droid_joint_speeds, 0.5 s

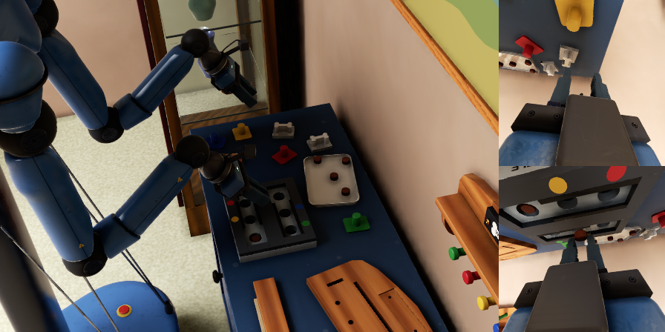R joints -20 -2 125 -13 -85 -163, 515 -106 83, 64 0 -77, 0 100 0, 20. L joints 11 9 118 12 -94 163, 568 264 106, 57 -10 -82, 17 98 0, 37. Torso joints 614. Base. Camera 336 -1272 1198, 10 75 -65, 98 -20 -8

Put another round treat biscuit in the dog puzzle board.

[-0.03, -0.20, 0.16, -0.02, 0.04, 0.03, 0.81, 0.00, 0.00, 0.00, 0.00, 0.00, 0.00, 0.61, 0.000, 0.000, 0.000, 0.000]
